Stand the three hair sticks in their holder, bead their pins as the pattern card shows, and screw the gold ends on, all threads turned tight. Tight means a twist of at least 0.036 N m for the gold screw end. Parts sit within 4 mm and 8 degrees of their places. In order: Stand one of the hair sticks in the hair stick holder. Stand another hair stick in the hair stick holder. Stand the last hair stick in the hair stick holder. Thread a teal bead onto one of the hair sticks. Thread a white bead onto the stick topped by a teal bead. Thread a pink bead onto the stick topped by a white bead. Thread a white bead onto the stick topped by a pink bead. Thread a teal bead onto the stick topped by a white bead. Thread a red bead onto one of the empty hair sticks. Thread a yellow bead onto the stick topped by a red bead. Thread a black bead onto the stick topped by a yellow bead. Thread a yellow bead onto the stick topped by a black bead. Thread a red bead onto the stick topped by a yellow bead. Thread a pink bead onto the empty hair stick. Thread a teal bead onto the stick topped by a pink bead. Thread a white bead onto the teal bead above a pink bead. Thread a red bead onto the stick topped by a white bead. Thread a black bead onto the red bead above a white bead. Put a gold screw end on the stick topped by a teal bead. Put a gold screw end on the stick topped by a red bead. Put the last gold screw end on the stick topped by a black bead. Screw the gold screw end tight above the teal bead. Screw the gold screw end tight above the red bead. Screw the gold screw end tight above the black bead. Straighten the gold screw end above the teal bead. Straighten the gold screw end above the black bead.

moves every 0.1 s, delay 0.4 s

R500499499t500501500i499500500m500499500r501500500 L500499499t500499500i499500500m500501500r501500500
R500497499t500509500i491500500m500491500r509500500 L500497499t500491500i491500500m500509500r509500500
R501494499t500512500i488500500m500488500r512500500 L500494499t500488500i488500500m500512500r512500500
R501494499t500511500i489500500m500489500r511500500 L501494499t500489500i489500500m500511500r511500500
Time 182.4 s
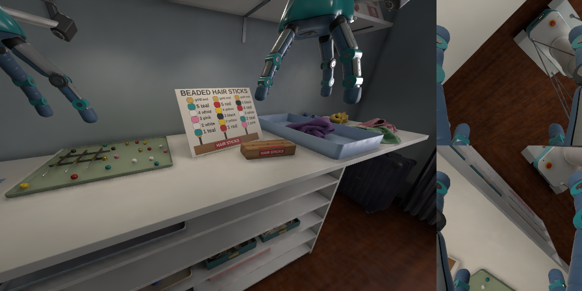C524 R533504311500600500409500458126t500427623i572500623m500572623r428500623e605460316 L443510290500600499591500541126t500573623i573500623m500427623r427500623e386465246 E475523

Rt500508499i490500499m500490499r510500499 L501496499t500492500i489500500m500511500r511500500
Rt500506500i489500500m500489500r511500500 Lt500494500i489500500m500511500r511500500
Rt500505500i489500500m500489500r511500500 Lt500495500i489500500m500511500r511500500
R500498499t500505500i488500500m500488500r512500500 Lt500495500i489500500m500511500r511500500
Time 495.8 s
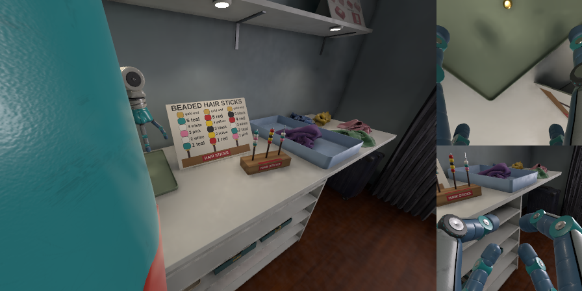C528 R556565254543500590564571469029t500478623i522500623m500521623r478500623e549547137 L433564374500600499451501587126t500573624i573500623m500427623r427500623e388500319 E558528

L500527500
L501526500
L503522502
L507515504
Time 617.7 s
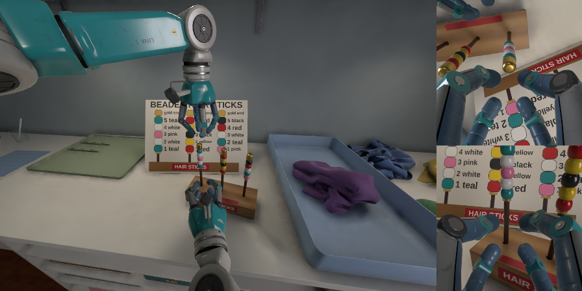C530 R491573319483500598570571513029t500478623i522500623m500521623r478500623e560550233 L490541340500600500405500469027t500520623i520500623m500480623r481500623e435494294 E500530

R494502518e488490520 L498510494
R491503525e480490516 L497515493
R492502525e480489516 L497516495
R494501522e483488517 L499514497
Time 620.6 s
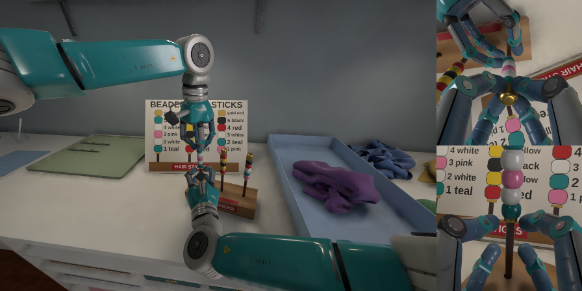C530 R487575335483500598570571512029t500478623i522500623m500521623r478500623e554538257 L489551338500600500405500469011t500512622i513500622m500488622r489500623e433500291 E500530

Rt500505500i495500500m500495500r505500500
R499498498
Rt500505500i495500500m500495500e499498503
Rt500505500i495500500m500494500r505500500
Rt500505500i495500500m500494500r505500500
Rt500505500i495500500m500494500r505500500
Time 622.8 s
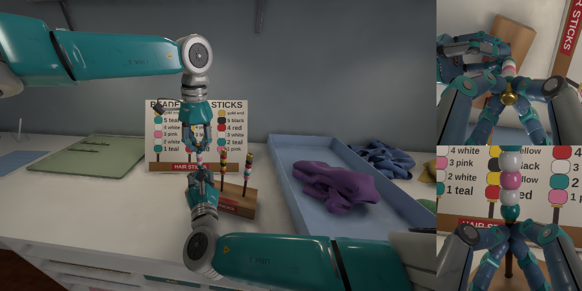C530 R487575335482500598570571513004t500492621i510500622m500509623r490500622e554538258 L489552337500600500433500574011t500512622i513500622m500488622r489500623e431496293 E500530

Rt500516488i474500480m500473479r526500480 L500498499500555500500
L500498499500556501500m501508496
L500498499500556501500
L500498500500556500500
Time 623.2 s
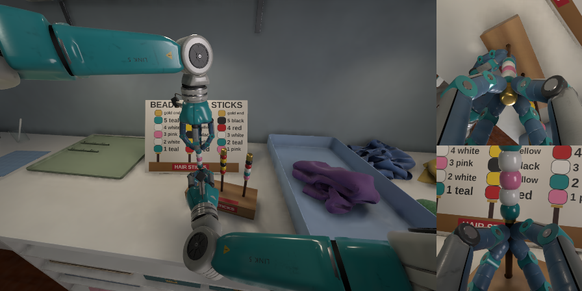C530 R487575335482500598570571512004t500492621i510500622m500509623r490500622e554538258 L489552337500600500509500600011t500512622i513500622m500488622r489500623e431494294 E500530

L500498500500556500500
L500498499500556500500
L500498499500556500500m501508496
L500498499500555500500m501508496
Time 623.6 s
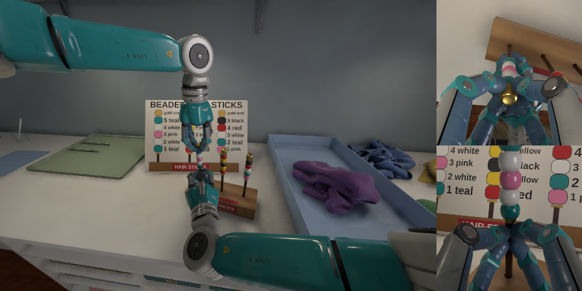C530 R487575335483500598570571512004t500492621i510500622m500509622r490500622e554538258 L489552337499600500579500561011t500512622i513500622m500488622r489500623e430491295 E500530

L500498499500556500500m501507496e500499501
L500498500500555500500m501507496
Rt500518487i472500477m500471476r528500477 L500498500500556500500m501508496
Rt500519487i471500476m500470475r529500476 L501498499500556501500m501508496
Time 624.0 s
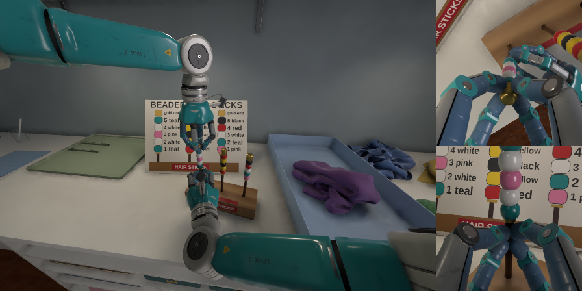C530 R487575335483500598570571512004t500492621i510500622m500509622r490500622e554538258 L489552337500600500599500483011t500512622i513500622m500488622r489500623e430488295 E500530

Rt500519486 L500498499500555501500i491500495m501508496r509500495
L500498499500556500500m501508496
L500498499500556500500m501508496
L500498499500556500500m501508496
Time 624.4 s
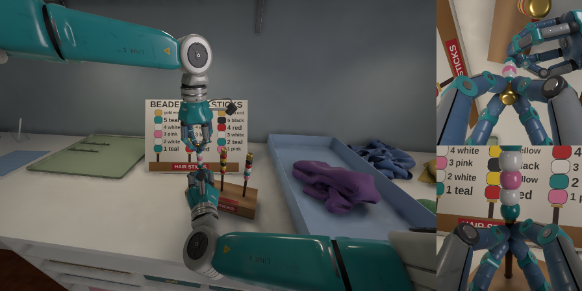C530 R487575335483500598570571512003t500492621i510500622m500509622r490500622e554538258 L489552337501600500554500416011t500512622i513500622m500488622r489500623e430487295 E500530

L500498499500552500500m501508496
L500498499500533500500m501508496
Lm501508496
Lm501508496
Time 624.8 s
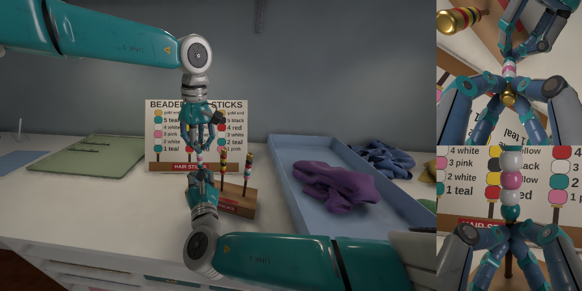C530 R487575335483500598570571512003t500492621i510500622m500509622r491500622e554538258 L489552337500600500476500403011t500512622i513500622m500488622r489500622e430485296 E500530

Lm501508496
Lm501508496
Lm502508497
L500497499m502508497
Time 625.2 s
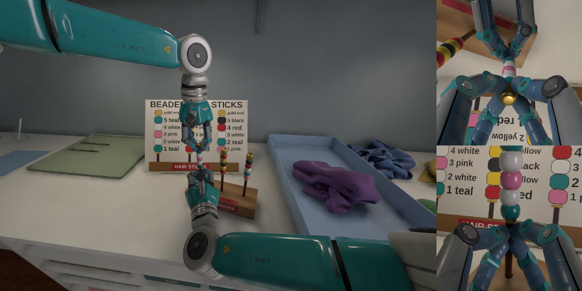C530 R487575335483500598570571512003t500492621i510500622m500509622r491500622e554538258 L489552337500600500432500427011t500512622i513500622m500488622r489500622e430485296 E500530

Lm502508496
Lm502508496
Lm502508496
Lm502507496
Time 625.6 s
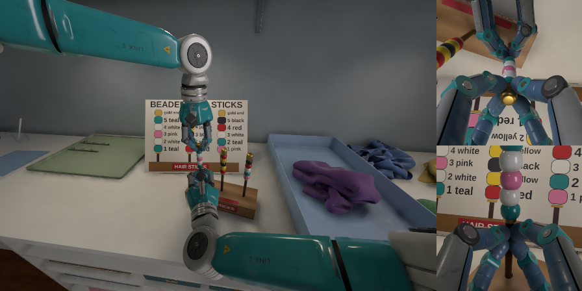C530 R487575335483500598570571512003t500492621i510500622m500509622r491500622e554538258 L489552337500600500432500426011t500512622i513500622m500488622r489500622e430485296 E500530

Lm502507496
L500497499t500497499i496500498m501504498r505500498
Lt500501500i499500500m500501500r501500500
L500497499500488500500t500502500i501500500m500499500r498500500
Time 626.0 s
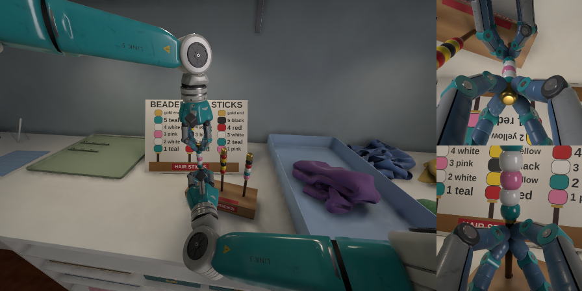C530 R487575335483500598570571512003t500492621i509500622m500509622r491500622e554538258 L489552337500600500432500426010t500512622i513500622m500488622r489500622e430485296 E500530

L500497499500466500500t500503500i503500500m500497500r497500500
L500497499500451500500t500503499i504500499m500496499r496500499e500505499
L500498499500446500500t500504500i505500500m500495500r495500500
L500499499500445500500t500504500r495500500
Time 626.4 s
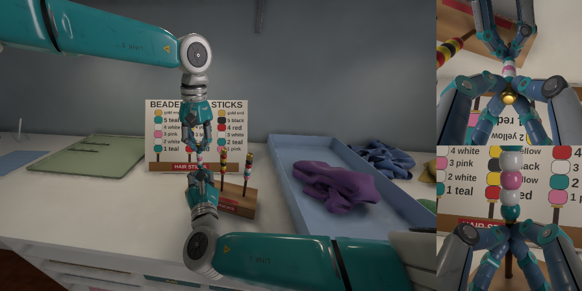C530 R487575335483500598570571512003t500492621i509500622m500509622r491500622e554538258 L489552337500600500432500426012t500513623i513500622m500487623r488500623e430485296 E500530

L500500499500445500500i502500501m500497501
L500499499500445500500i501500501
L500499499501444500500
L500499499501445500500
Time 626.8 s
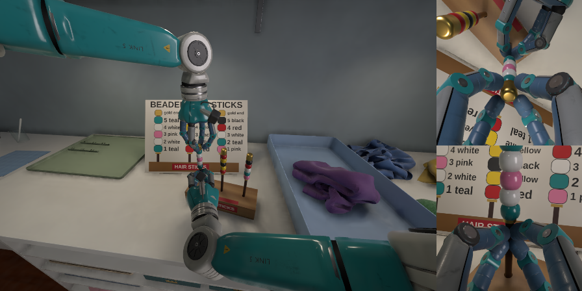C530 R487575335483500598570571512003t500492621i509500622m500509622r491500622e554538258 L489551337500600500489500401019t500516622i517500622m500484622r484500622e430486296 E500530

L500499499500445499500
L500498499500444499500
L500498499500445500500e500507498
L500499499500445500500
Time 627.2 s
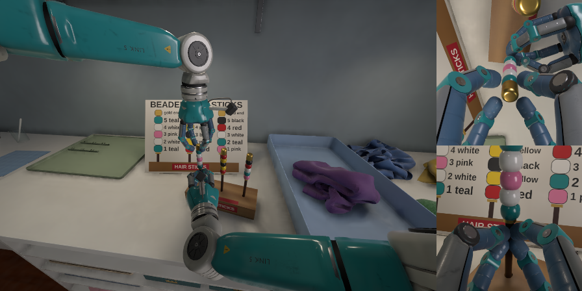C530 R487575335483500598570571512003t500492621i509500622m500509622r491500622e554538258 L489551337500600500565500424025t500519623i519500623m500481623r481500623e430487295 E500530

L500499499500445500500
L500498499501444500500
L500499499501444500500
L500499499500445500500
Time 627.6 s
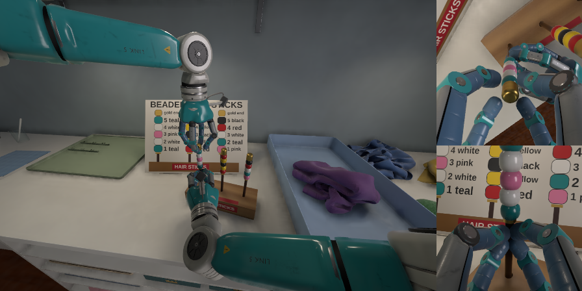C530 R487575335482500598570571512003t500492621i509500622m500509622r491500622e554538258 L489551337500600500600500495025t500519623i520500623m500481623r481500623e430489295 E500530

L500499499500444500500
L500498499500445500500
L500498499500445500500e502508498
L500499499500445500500
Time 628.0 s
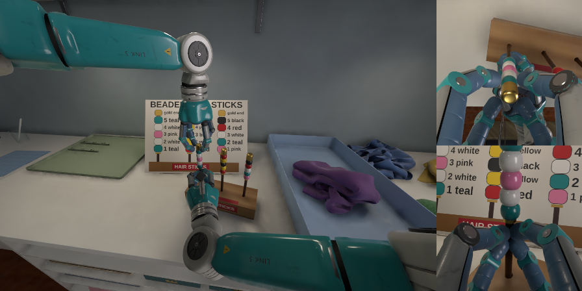C530 R487575335482500598570571512003t500492621i509500622m500509622r491500622e554538258 L489551337500600500572500570025t500519623i520500623m500481623r481500623e430491295 E500530

L500499498500444500500
L500498499501445500500
L500499499501445500500
L500499499500445500500
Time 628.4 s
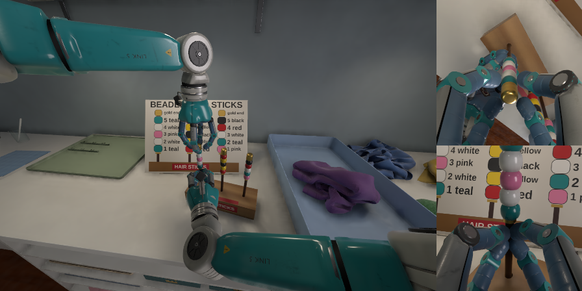C530 R487575335482500598570571512003t500492621i509500622m500509622r491500622e554538258 L488551337500600500498500600025t500519623i519500623m500481623r481500623e431493294 E500530

L500499499500444500500
L500498499500444500500
L500499499500445500500e503510496
L500499499500458500500
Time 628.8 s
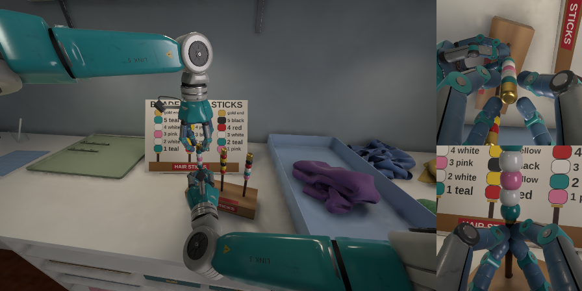C530 R487575335483500598570571512003t500492621i509500622m500509622r491500622e554538258 L489551337500600500425500567025t500519623i519500623m500481623r481500623e431496293 E500530

L500499499501478500500
L500498499
hold
hold
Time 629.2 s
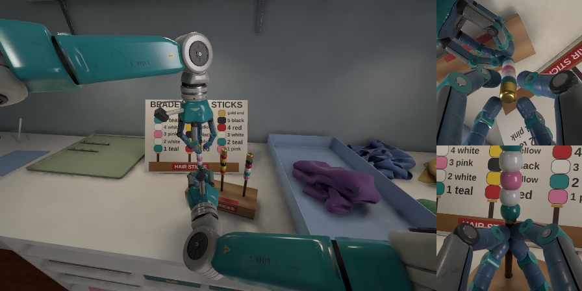C530 R487575335483500598570571512003t500492621i509500622m500509622r491500622e554538258 L488551337500600499400500491025t500519623i519500623m500481623r481500623e432499292 E500530

L500499499t500496500i495500500m500505500r504500500
L501500498
Rt500518487i471500475r529500475 Lt500496500i495500500m500505500
L500499498500504500500t500496501i496500500m500504500r504500501
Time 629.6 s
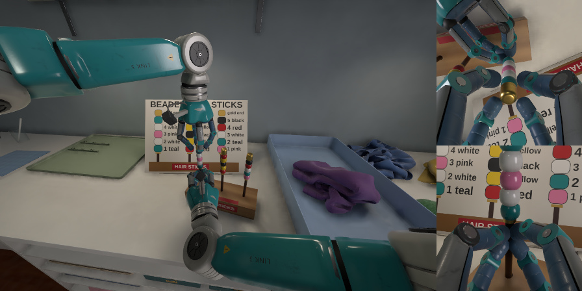C530 R487575335483500598570571512003t500492621i509500622m500509622r491500622e554538258 L489551337500600500404500472025t500519623i519500623m500481623r481500623e432500292 E500530

L500498499500523500500t500497499i495500498m500505498r504500498
L500498500500543500500t500498500i498500500m500501500r503500500
L500498500500554500500t500498498i496500498m500504498r504500498
L500498499500556500500t500495497i492500496m500508496r507500497
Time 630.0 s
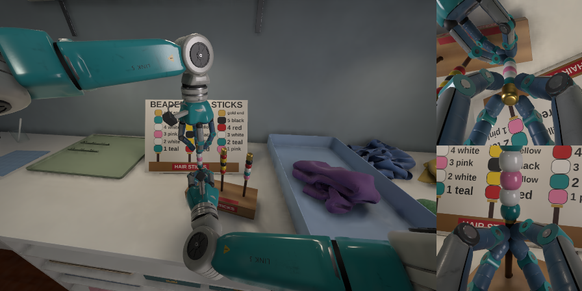C530 R487575335483500598570571512003t500492621i509500622m500509622r491500622e554538258 L489552337500600500404500472017t500515623i515500623m500485623r484500623e432500291 E500530

L500498499499555500500t500494497i490500495m500510495r508500496
L500498499500555500500t500494497m500510495r509500495
L500498499500555500500
L500498499500556500500r508500496
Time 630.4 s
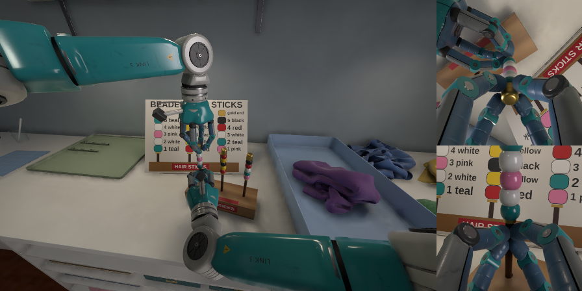C530 R487575335483500598570571512003t500492621i509500622m500509622r491500622e554538258 L489551337500600500403500525013t500513623i513500623m500487623r486500623e431498292 E500530

L501497499500555500500
L501497499500556500500e500497501
L500498499500556500500
L500498499500556500500
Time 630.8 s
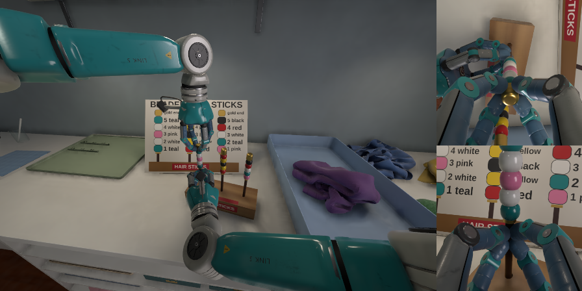C530 R487575335483500598570571512003t500492621i509500622m500509622r491500622e554538258 L489552337500600500452500588011t500512622i511500622m500488622r487500622e430494293 E500530

L500497499500555500500
L500497499500556500500
L500497500500555500500
L500498499500556500500
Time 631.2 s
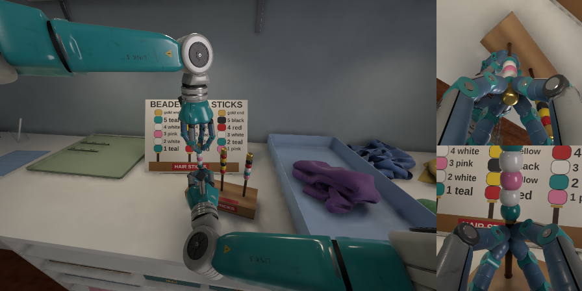C530 R487575335483500598570571512003t500492621i509500622m500509622r491500622e554538258 L489552337500600500532501595011t500512622i511500622m500488622r487500622e430492294 E500530

L501498499500556500500
L501497499500555500500
L500497499500555500500i490501495
L500497499500555500500
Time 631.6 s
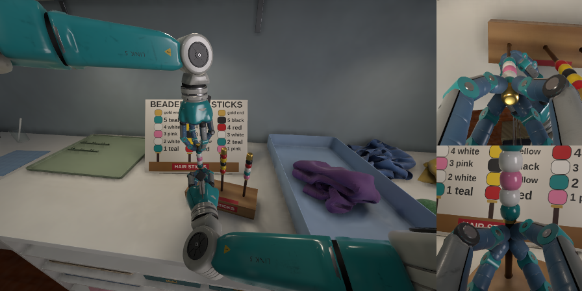C530 R487574335483500598570571513003t500492621i509500622m500509622r491500622e554538258 L489551337500600500591500542011t500512622i511500622m500488622r487500622e430490295 E500530

L500497499500555500500
L500497499500556500500
L500498499500556500500
L500498499500555500500
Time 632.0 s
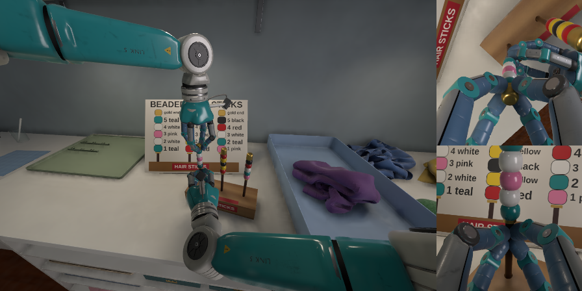C530 R487574335483500598570571513003t500492621i509500622m500509622r491500622e554538258 L489551337500600500592500461011t500512622i511500622m500488622r487500622e430488295 E500530

L500497499500555501500
L500497499500556501500
L500497500500556500500
L500497500500552500500e501502500
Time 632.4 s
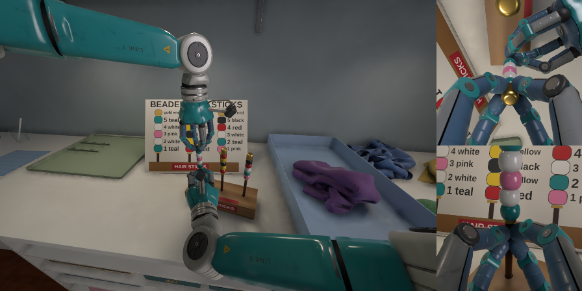C530 R487574335483500598570571513003t500492621i509500622m500509622r491500622e554538258 L489552337500600500534500406011t500512622i511500622m500488622r487500622e430486296 E500530

L500497499500533500500
L500498499500512500500
Lt500496498i492501495m501507496r506501497
Li493501496m500505497r504501498
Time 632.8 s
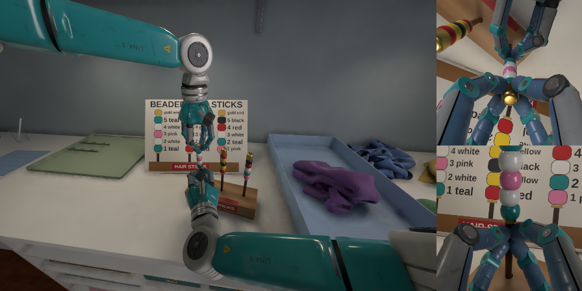C530 R487574335483500598570571513003t500492621i509500622m500509622r491500622e554538258 L489552337500600500455500411011t500512622i511500622m500488622r487500622e430484296 E500530

L500497499t500497499i495501497m500504498r503501499
Lt500499499i498500499m500502499r501500499
L500496499500496500500t500501500i501500500m500499500r499500500
L500497499500477500500t500502500i502500500m500498500r498500500
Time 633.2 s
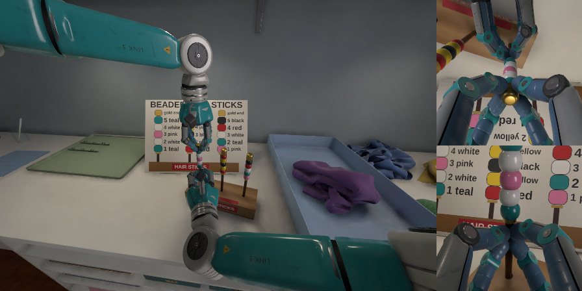C530 R487575335482500598570571513003t500492621i509500622m500509622r491500622e554538258 L489552337500600500431500428011t500513622i511500622m500488622r487500622e430485296 E500530

L500497499500457500500t500503500i503500500m500497500r497500500
L500498499500447500500t500504500i504500500m500497500r497500500
L500499499500445500500t500502500i503500500m500497500
L500500499500445500500t500502500i504500500m500496500r498500500
L500499499500445500500t500502500r498500500
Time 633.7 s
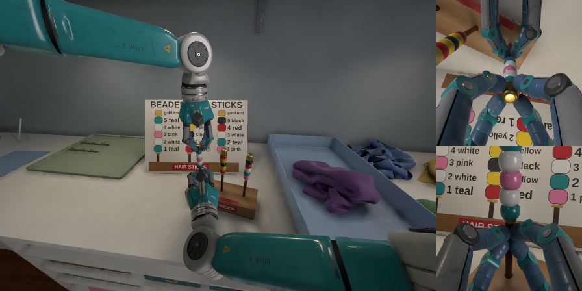C530 R487575335482500598570571512003t500492621i509500622m500509622r491500622e554538258 L489551337500600500449500414015t500515623i513500622m500486623r485500623e430485296 E500530

L500499499500445500500
L500499499501444500500i502500501
L500499499501444500500t500501501m500499501
L500498499501444499500
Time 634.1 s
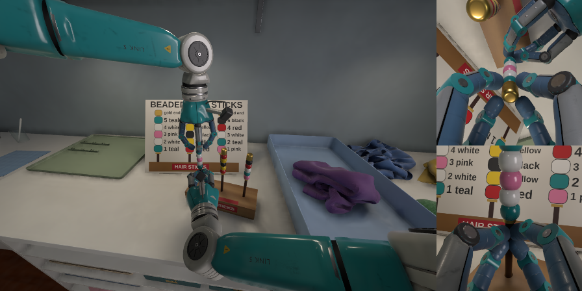C530 R487575335482500598570571512003t500492621i509500622m500509622r491500622e554538258 L489551337500600500528500404022t500518622i517500622m500483623r482500623e430486296 E500530

L500498499500444499500
L500499499500445500500e500507498
L500499499500445500500
L500499498500445500500
